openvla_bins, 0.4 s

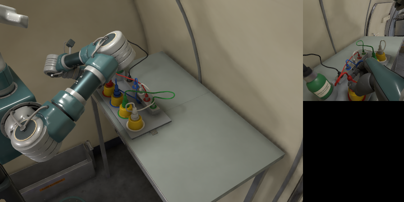R -190 -104 1145, 45 4 89, 83 34 -43, 1, tips 16 36 123, 16 59 124, 7 46 62, -10 43 56, -20 38 54. Base. Camera 794, 0 -74 -67

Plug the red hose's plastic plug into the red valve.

128 134 132 128 128 128 0 128 128 128 128 128 128 128 128 128 128 128 128 128 128 128 128 128 128
